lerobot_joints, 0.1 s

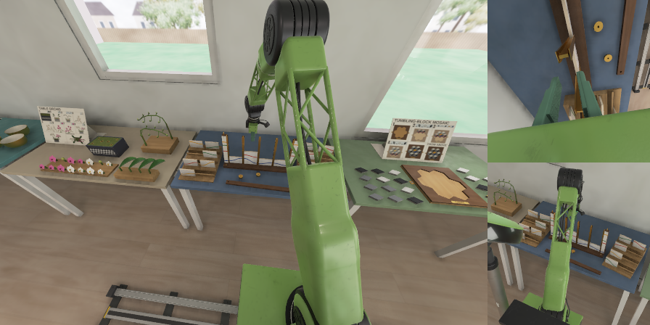R joints -17 41 98 -3 36 -71, 866 240 977, 8 0 -100, -100 0 -8, 28. Torso joints 663. Base. Camera 21 204 1588, 71 8 -70, 11 -99 0
{"j1.pos": -17.0, "j2.pos": 40.9, "j3.pos": 98.3, "j4.pos": -2.7, "j5.pos": 36.4, "j6.pos": -71.0, "grip.pos": 27, "t1.pos": 662.9, "forward.pos": 0.0, "left.pos": 0.0, "turn_left.pos": 0.0}

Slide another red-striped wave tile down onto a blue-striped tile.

{"j1.pos": -14.7, "j2.pos": 39.3, "j3.pos": 95.8, "j4.pos": -1.4, "j5.pos": 40.8, "j6.pos": -73.3, "grip.pos": 27, "t1.pos": 662.6, "forward.pos": 0.0, "left.pos": -0.1, "turn_left.pos": 0.0}
